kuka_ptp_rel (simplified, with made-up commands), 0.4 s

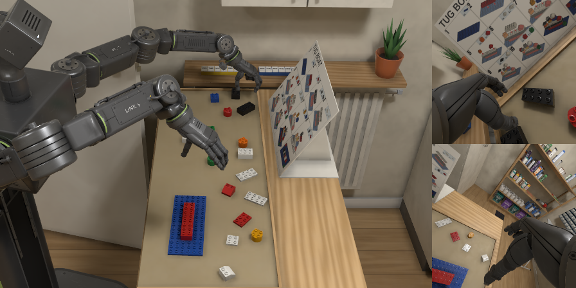R joints 131 19 -110 95 92 -71 75, 537 -9 331, 0 0 -100, 100 0 0, 81, tips 13 -10 103, 18 89 104, 3 90 105, -11 90 102, -24 88 86. L joints 81 72 -100 38 124 -44 -35, 504 693 72, 0 0 -100, -98 -21 0, 50, tips 12 -8 104, 20 -70 105, 6 -71 105, -9 -34 55, -18 -33 49. Torso joints 725. Base. Camera 801 -945 1172, -19 75 -64, 97 25 1

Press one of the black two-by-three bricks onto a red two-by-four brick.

R: PTP_REL {A1 -0.15, A2 -0.02, A3 -0.06, A4 -0.18, A5 -0.04, A6 0.09, A7 -0.13}
L: PTP_REL {A1 -4.62, A2 1.81, A3 -0.48, A4 -1.06, A5 7.93, A6 1.49, A7 -6.81}
L: GRIP(50.3)
